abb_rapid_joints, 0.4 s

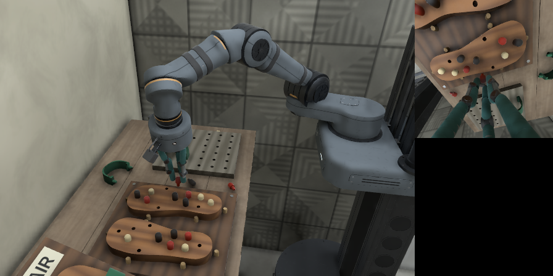R joints 15 -58 48 62 -36 94 84, 545 224 67, -2 -20 -98, 92 39 -10, 19. Torso joints 693. Camera 340 926 648, 15 -83 -54, -98 -17 0
MoveAbsJ [14.6,-58.2,48.0,62.1,-36.0,94.2,83.8], vmax, fine, tool0;
g_MoveTo 19.2;
Set_torso [693.3];

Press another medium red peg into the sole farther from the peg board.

MoveAbsJ [0.1,-46.7,50.5,52.8,-41.3,97.3,59.2], vmax, fine, tool0;
g_MoveTo 16.8;
